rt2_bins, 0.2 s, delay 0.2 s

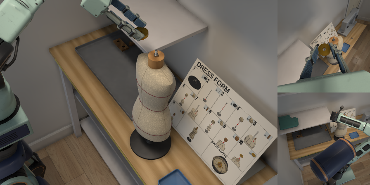R 484 -159 530, 57 -50 -65, -65 -76 1, 47. Base. Camera 22 -837 1168, 38 54 -75, 83 -56 1

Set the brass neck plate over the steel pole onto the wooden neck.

0 130 107 123 132 131 126 185 128 128 128
